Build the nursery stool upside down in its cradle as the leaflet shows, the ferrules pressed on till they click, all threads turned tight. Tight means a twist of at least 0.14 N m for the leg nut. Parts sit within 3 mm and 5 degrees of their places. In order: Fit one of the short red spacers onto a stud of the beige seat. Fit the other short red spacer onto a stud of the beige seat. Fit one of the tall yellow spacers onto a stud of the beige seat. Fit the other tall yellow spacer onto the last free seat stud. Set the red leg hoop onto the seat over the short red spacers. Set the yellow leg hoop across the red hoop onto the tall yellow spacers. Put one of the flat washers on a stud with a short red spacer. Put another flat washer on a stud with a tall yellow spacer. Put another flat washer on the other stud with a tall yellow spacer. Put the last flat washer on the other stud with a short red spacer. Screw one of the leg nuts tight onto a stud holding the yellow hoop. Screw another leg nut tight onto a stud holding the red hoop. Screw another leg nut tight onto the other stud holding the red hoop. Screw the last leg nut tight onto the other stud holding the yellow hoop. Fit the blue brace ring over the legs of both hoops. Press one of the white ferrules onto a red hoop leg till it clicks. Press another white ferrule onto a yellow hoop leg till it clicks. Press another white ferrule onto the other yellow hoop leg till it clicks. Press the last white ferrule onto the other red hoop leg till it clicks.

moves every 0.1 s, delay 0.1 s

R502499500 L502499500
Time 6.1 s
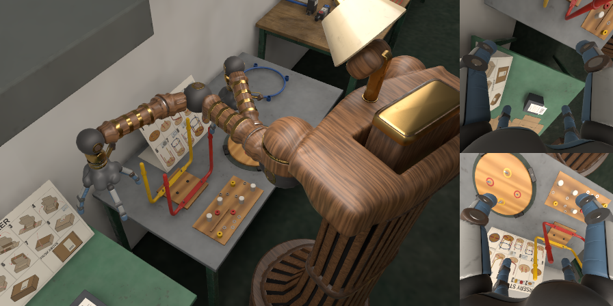C549 R507809570500600500419500442196t500390679i609500679m500609679r391500679e543766475 L396799463500600500581500558195t500610679i610500679m500390679r390500679e476742530

R502492500
R501480500e496495507
R501473500e496500511
R502471500e496499511
R502479499
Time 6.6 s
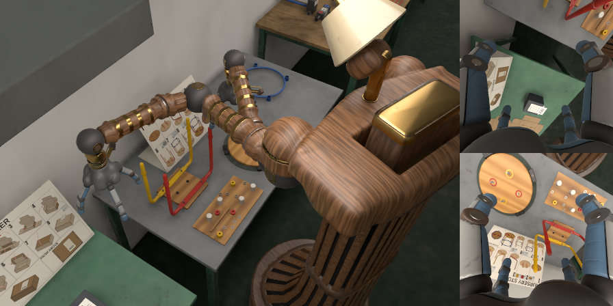C549 R507800570500600500419500442196t500390679i609500679m500609679r391500679e542765477 L396799463500600500581500558195t500610679i610500679m500390679r390500679e476742530

hold
hold
R502499500
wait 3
R502499500
R503499500
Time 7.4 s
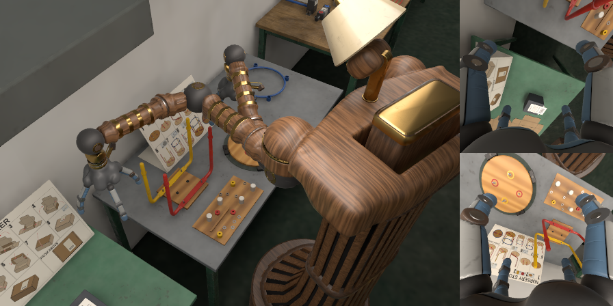C549 R507796570500600500419500442196t500390679i609500679m500609679r391500679e541764478 L396799463500600500581500558195t500610679i610500679m500390679r390500679e476742530

hold
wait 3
R501499500
R500498502501500502500
R498497504502499503500e500504504
R498496505502499503500e500507506
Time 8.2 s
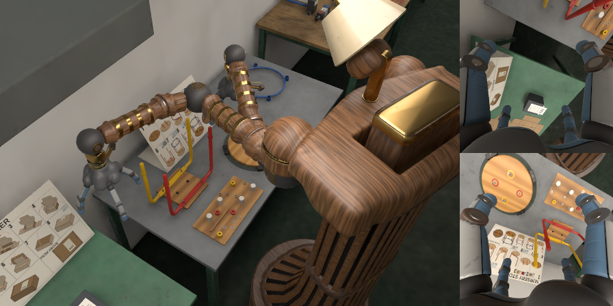C549 R507796570499600501419500442196t500390679i609500679m500609679r391500679e541764479 L396799463500600500581500558195t500610679i610500679m500390679r390500679e476742530

R497496506503499503500e500507506
R495496508504499504500e500507506
R494494509504499505500e501509506
R493493509505498506500e501510508
R492492510506497507500e502511508
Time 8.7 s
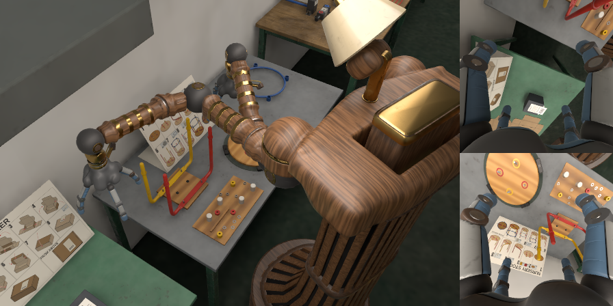C549 R503794574492599507420498440196t500390679i609500679m500609679r391500679e541768481 L396799463500600500581500558195t500610679i610500679m500390679r390500679e476742530

R491491511506497508500e502512509
R489489512507498508500e502513511
R489488513507498509500e502514513
R488486513507498510500e503516513
R489483514508499510500e504517515
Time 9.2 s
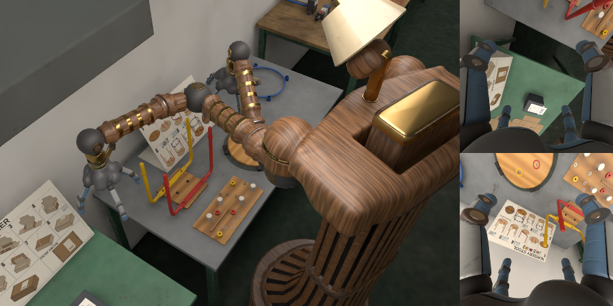C549 R496788581478596518424495436196t500390679i609500679m500609679r391500679e543776485 L396799463500600500581500558195t500610679i610500679m500390679r390500679e476742530

R489481516507500511500e504518518
R491479518506503513500e504518523
R494479520505506513500e504519526
R497479522503508513500e504517528
R499479522501509514500e505516529
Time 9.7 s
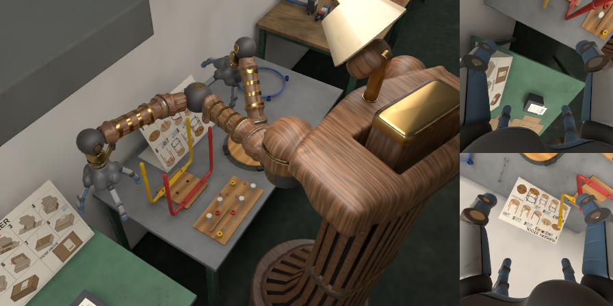C549 R489778591461587531423487438196t500390679i609500679m500609679r391500679e545785496 L396799463500600500581500558195t500610679i610500679m500390679r390500679e476742530

R501479520500510514500e506516529
R502481519500510514500e508516530
R502481517499509514500e509516530
R502482515498508514500e510516531
R503484512497507514500e512517531
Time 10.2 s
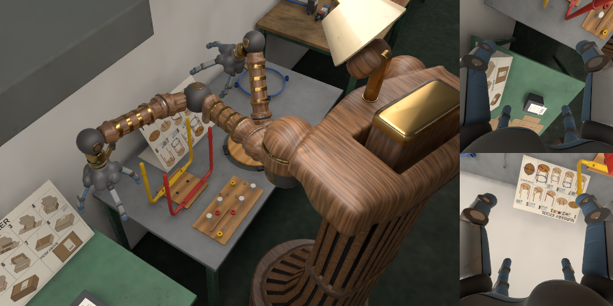C549 R488766602447575540418467453196t500390679i609500679m500609679r391500679e548794512 L396799463500600500581500558195t500610679i610500679m500390679r390500679e475742530

R502484509497506514500e514517530
R500483505497504513500e514515529
R498481500497501513500e513512529
R495478495498498512500e512509529
R491476490499496510500e510505530
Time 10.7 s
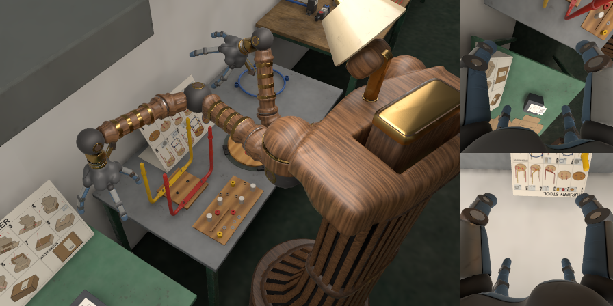C549 R487757606434563542425445464196t500390679i609500679m500609679r391500679e555801528 L396799463500600500581500558195t500610679i610500679m500390679r390500679e475742530

R489474486500494508500e509501530
R489475482500492507500e509499530
R490478479500491506500e510499530
R491483478500491505500e511499530
R490487478498490504500e511498530
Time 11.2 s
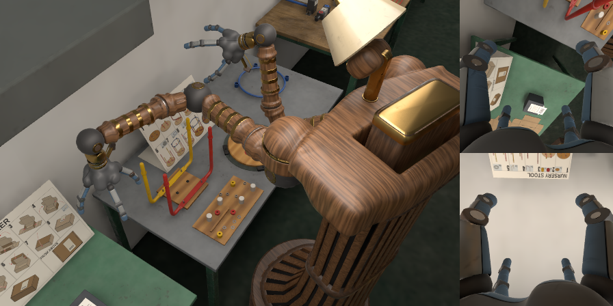C549 R480744597423553534437436457196t500390679i609500679m500609679r391500679e560802544 L396799463500600500581500558195t500610679i610500679m500390679r390500679e475742530

R490491478496489503500e512497531
R491494479495488502500e513496531
R492496480493488501500e513495531
R494499481491488501500e514494531
R497503482490488499500e516494531
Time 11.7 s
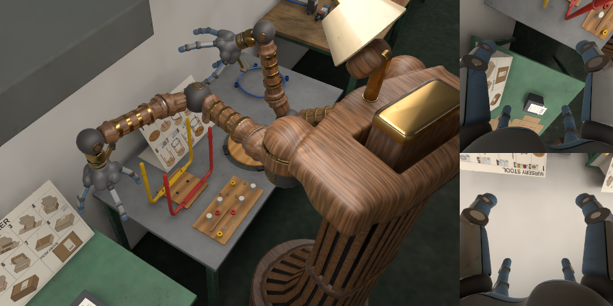C549 R473740585416552515448430452196t500390679i609500679m500609679r391500679e566800560 L396799463500600500581500558195t500610679i610500679m500390679r390500679e475742530

R501505482490489498500e518494531
R504508483489489496500e519494530
R507511484488490495500e519493529
R510512486487491494500e521494527
R512515487487491492500e522494526
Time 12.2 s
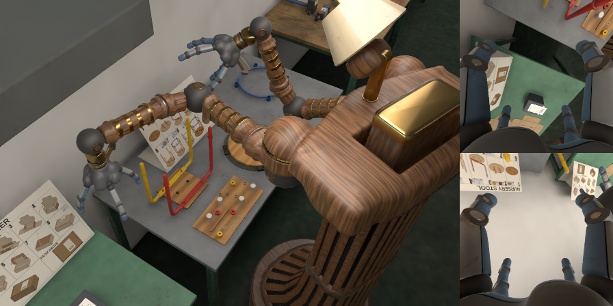C549 R473745574419557489452424457196t500390679i609500679m500609679r391500679e576797576 L396799463500600500581500558195t500610679i610500679m500390679r390500679e475742530

R515516488487492491500e522493526
R517516490486493491500e523494525
R518515492487494491500e524493524
R518513495491495491500e522490523
R514512498496496493500e521487523
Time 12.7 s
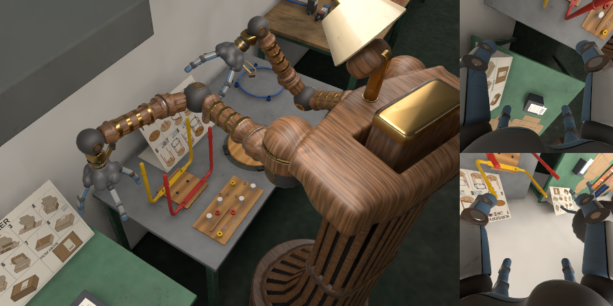C549 R481754566432564465444423470196t500390679i609500679m500609679r390500679e589794590 L396799463500600500581500558195t500610679i610500679m500390679r390500679e475742530

R507510502503497496500e519484523
R501509505511498500500e517481522
R497508508516499502500e515480520
R497508510518499503500e513480518
R498509510518498503500e514481517
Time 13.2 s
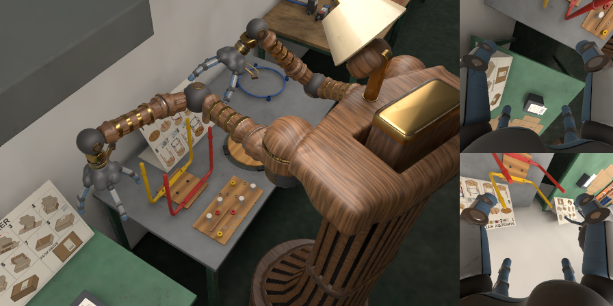C549 R483761568436571470441430460196t500390679i609500679m500609679r390500679e599786602 L396799463500600500581500558195t500610679i610500679m500390679r390500679e475742530

R499510511517497502500e515482516
R500511512516497502500e514483514
R501512512516498502500e515484513
R502513511515497501500e514484512
R504512511514497500500e512485510
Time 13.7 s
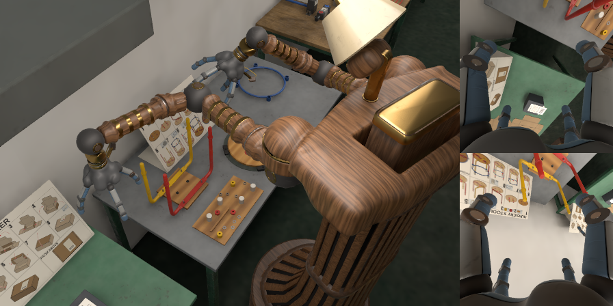C549 R482768575434575491446445436196t500390679i609500679m500609679r390500679e607776610 L396799463500600500581500558195t500610679i610500679m500390679r390500679e475742530

R505513511513497500500e513487509
R505513510512497500500e513489508
R506512511511497500500e513488508
R507512511510497499500e512488507
R507511509509498499500e510490506
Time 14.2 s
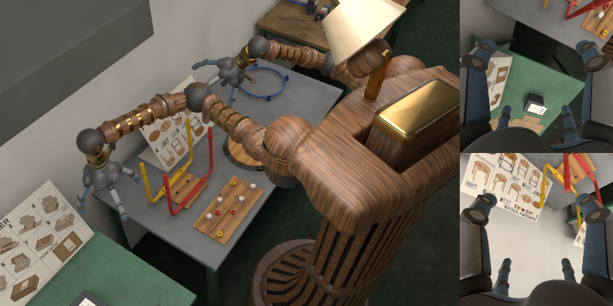C549 R483776582434575506450463421196t500390679i609500679m500609679r390500679e615768616 L396799463500600500581500558195t500610679i610500679m500390679r390500679e475742530

R507510508508498499500e509491505
R506509508507498499500e510492505
R506509507506498499500e507494503
R506508506505498499500e507495503
R505506505504498499500e505496502
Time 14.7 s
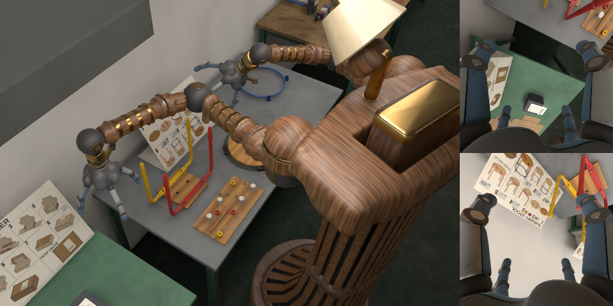C549 R486782587436575515453477415196t500390679i609500679m500609679r390500679e621763618 L396799463500600500581500558195t500610679i610500679m500390679r390500679e475742530

R505505504503499499500e504496502
R504503503503499499500
R504501502
R503500500
hold
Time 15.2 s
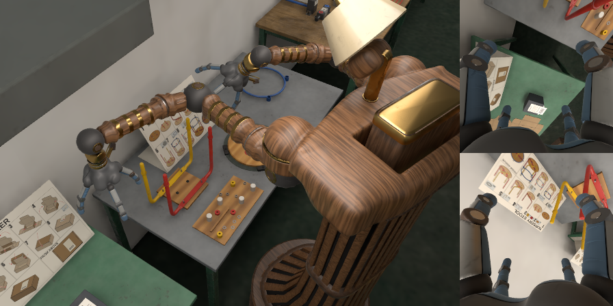C549 R487785590436575517455483412196t500390679i609500679m500609679r390500679e623761620 L396799463500600500581500558195t500610679i610500679m500390679r390500679e475742530

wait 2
R503500500
R507504499498501497500
R513510496495503492500
R521514494493505488500e495491501
R529517491492506484500e495486502
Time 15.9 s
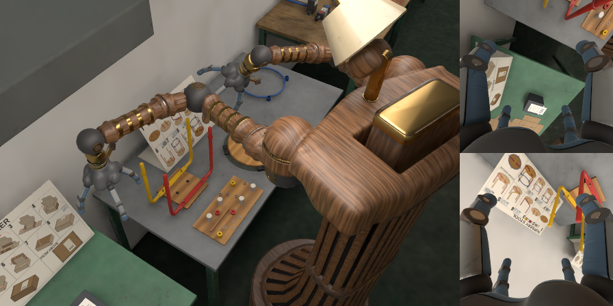C549 R492789588443581515451482415196t500390679i609500679m500609679r390500679e623760620 L396799463500600500581500558195t500610679i610500679m500390679r390500679e475742530

R535517489491507480500e492488501
R539514488490507478500e489487500
R542510488491507477500e491487501
R541505488492506478500e490488500
R537500489494505480500e491489500
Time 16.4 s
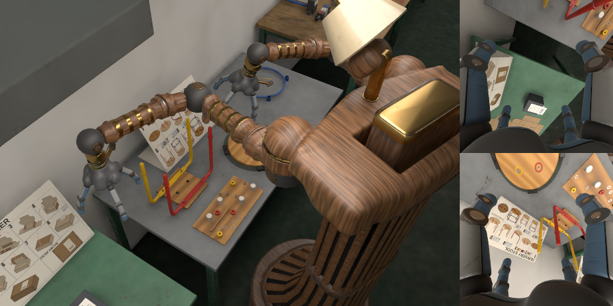C549 R511797583475596507436488424196t500390679i609500679m500609679r390500679e620754621 L396799463500600500581500558195t500610679i610500679m500390679r390500679e475742530

R530498491496503484500e493492500
R521497493497502489500e495494500
R512497497498501493500
hold
hold
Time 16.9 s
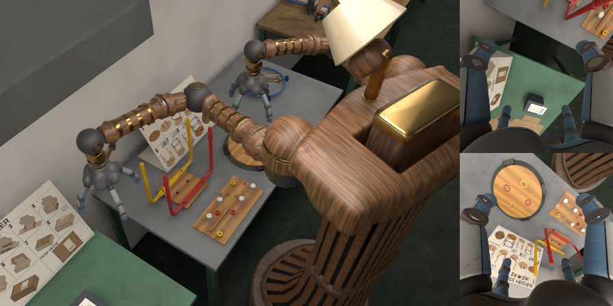C549 R525797579499600500430500429196t500390679i610500679m500609679r390500679e618750621 L396799463500600500581500558195t500610679i610500679m500390679r390500679e475742530

hold
L500498499500500501500
L494496500501501503500
L486492501501502507500e497506497
L477489502502503511500e498511497
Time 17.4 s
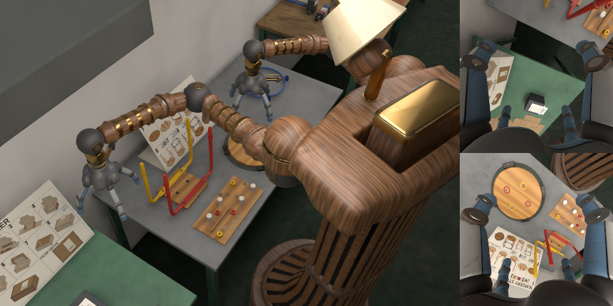C549 R525797579500600500430500428196t500390679i610500679m500609679r390500679e617750621 L395799463498600500582501558195t500610679i610500679m500390679r390500679e475742529

L470485504503505514500e497511496
L465480506503506516500e496511495
R502500499 L462476507503506518500e495513494
L460472509503507520500e496515494
L462469511502509520500e497516494
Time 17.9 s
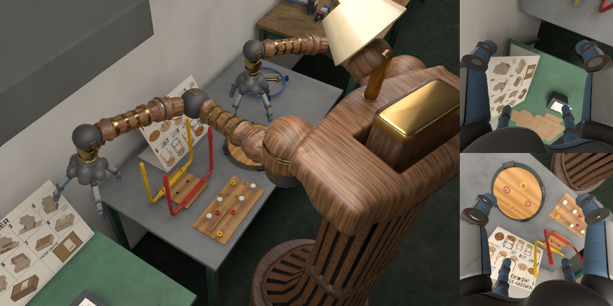C549 R525797579500600500430500428196t500390679i610500679m500609679r390500679e617750621 L376790466473596506584520551195t500610679i610500679m500390679r390500679e472748526

L466468513502509519500e497515494
L470469513502508518500e498514495
L476472513502508516500e499513496
L482475511502507513500e499509497
L489482508501505510500e500508498
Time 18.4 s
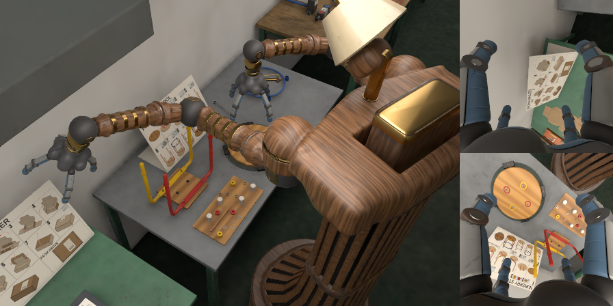C549 R525797579500600500430500428196t500390679i610500679m500609679r390500679e617750621 L356773474446583515580545538195t500610679i610500679m500390679r390500679e470754523

L495489505501502506500e501507499
L499494502501501503500
hold
hold
hold
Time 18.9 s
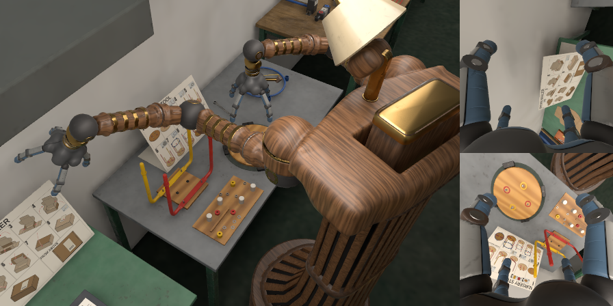C549 R525797579500600500430500428196t500390679i610500679m500609679r390500679e617750621 L352768477439577519578552535195t500610679i610500679m500390679r390500679e469756522

hold
hold
L503498499
L504497499
hold
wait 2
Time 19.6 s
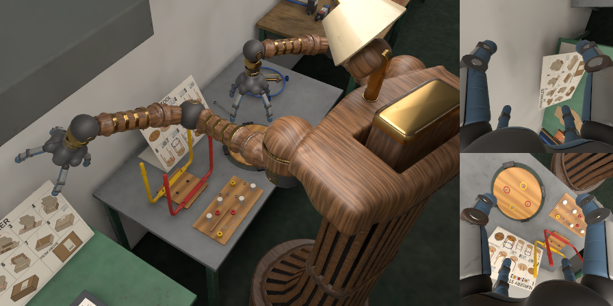C549 R525797579500600500430500428196t500390679i610500679m500609679r390500679e617750621 L353768476439577519577552535195t500610679i610500679m500390679r390500679e470756522

hold
L501498499
L501496499499500501500
L501493498
L500491497498500501500e498504497
L499489496498501502500e498507496
L499488496497501503500e498507496
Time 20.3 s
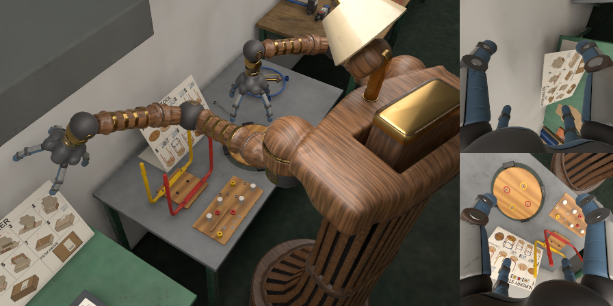C549 R525797579500600500430500428196t500390679i610500679m500609679r390500679e617750621 L352765475438577517577554534195t500610679i610500679m500390679r390500679e469756521

L499485496497501503500e497506495
L499483496496501503500e496506494
L498481495495502504500e496506494
L498480496495502504500e495508492
L499479497495502504500e495510491
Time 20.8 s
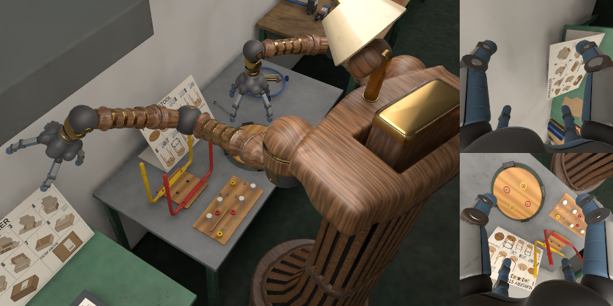C549 R525797579500600500430500428196t500390679i610500679m500609679r390500679e617750621 L350757473434574513574561527195t500610679i610500679m500390679r390500679e466759518

L499478497494502505500e495509491
L499477498494502505500e495509491
L500476499493503505500e494510489
L500476501493503505500e493511487
L500475503493503505500e493510487
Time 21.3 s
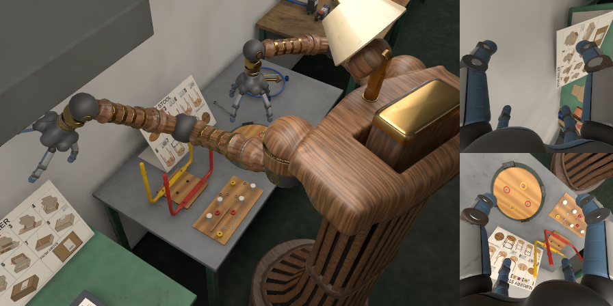C549 R525797579500600500430500428196t500390679i610500679m500609679r390500679e618750621 L349744472429570507570570516195t500610679i610500679m500390679r390500679e463764512

L501476504493504505500e493511486
L501475506493504506500e493511485
L501475508493504506500e493511484
L502476511493504506500e492510483
L503477513493505505500e492510482
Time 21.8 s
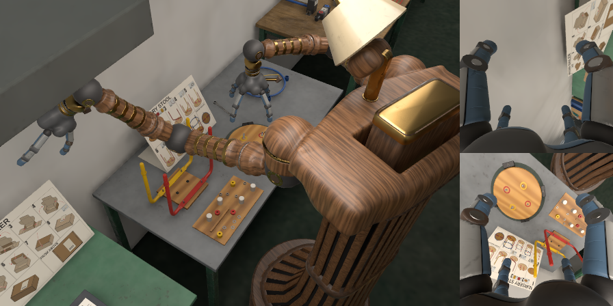C549 R525797579500600500430500428196t500390679i610500679m500609679r390500679e618750621 L348730476422562502562578499195t500610679i610500679m500390679r390500679e457770502

L503480515493505505500e492510481
L504483517493505505500e493511481
L505486520493506504500e493511480
L505490521493507503500e493510479
L506495522492507503500e494511479
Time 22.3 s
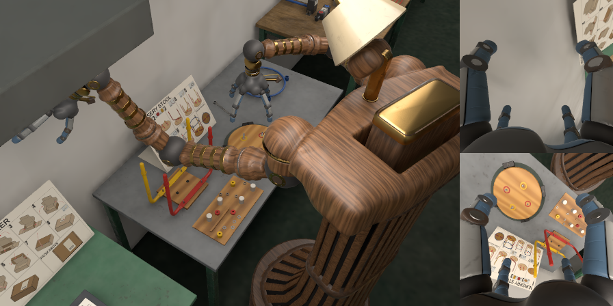C549 R525797579500600500430500428196t500390679i610500679m500609679r390500679e618750621 L349722486418557500556581483195t500610679i610500679m500390679r390500679e454774493

L507501524492507502500e495512478
L507507525492507501500e495512478
L507513525491507500500e496511478
L508519525491507498500e497512477
L509524525491507497500e497511477
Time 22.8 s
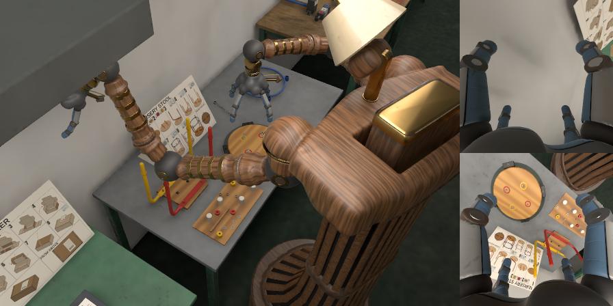C549 R525797579500600500430500428196t500390679i610500679m500609679r390500679e618750621 L352726500417556500552577462195t500610679i610500679m500390679r390500679e451780481

L510529523491508496500e498512477
L511531522492508496500e498511476
L511530520494507496500e496507475
L511528517497506495500e494502473
L512524514501505494500e492497470
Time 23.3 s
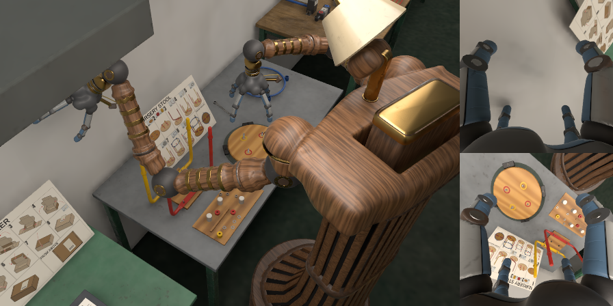C549 R525797579500600500430500428196t500390679i610500679m500609679r390500679e618750621 L357744512421561501551566445195t500610679i610500679m500390679r390500679e449786467

L512519511504504493500e491492468
L512514507506503493500e490488467
L512511503508502492500e489485466
L513510500509501491500e490484466
L513510496508499490500e491482467
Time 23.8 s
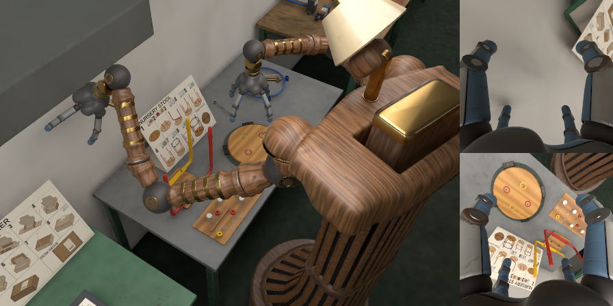C549 R525797578500600500430500428196t500390679i610500679m500609679r390500679e618750621 L363755517429570509557564449195t500610679i610500679m500390679r390500679e444782449

L514510493508498490500e492480468
L516512491507497489500e494482468
L517514488506496488500e496482469
L517515486505495488500e497482469
L518516484504495487500e498482470
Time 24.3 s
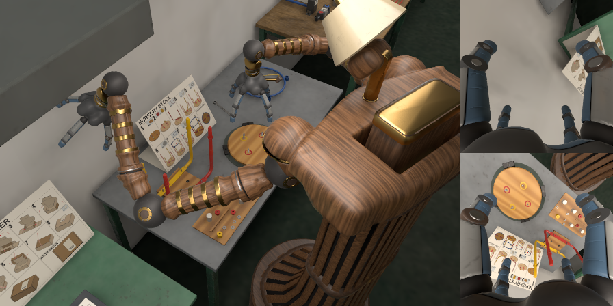C549 R525797579500600500430500428196t500390679i610500679m500609679r390500679e618750621 L371764513443581514572558461195t500610679i610500679m500390679r390500679e441773430

L519518481504494486500e500483471
L519517479503493487500e501483473
L520518478502492487500e502485474
L520517478501491487500e502485477
L520516478501491487500e503485478
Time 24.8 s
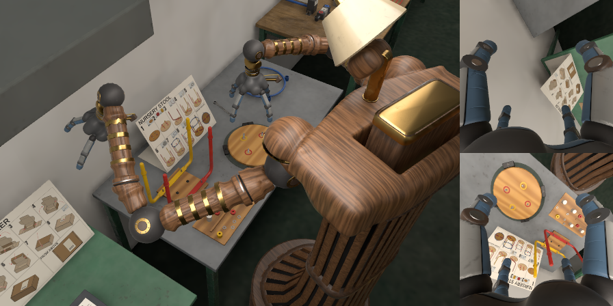C549 R525797578500600500430500428196t500390679i610500679m500609679r390500679e618750621 L382776502461591511588541475195t500610679i610500679m500390679r390500679e442765412

L520515477500492488500e504486478
L520515477500492488500e504487480
L519513478500491489500e504488482
L518511480499491489500e504489484
L517509481499492490500e503489488
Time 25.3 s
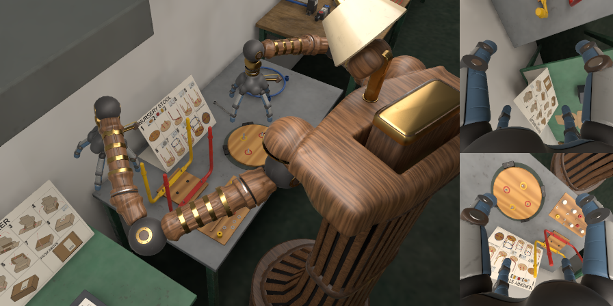C549 R525797578500600500430500428196t500390679i610500679m500609679r390500679e618750621 L393786489480598505597521491195t500610679i610500679m500390679r390500679e445759399

L516508482499493491500e504491487
L515508484499493492500e504494489
L514506485499493493500e503494492
L513505487499495494500e503494492
L511504489499496495500e502494494
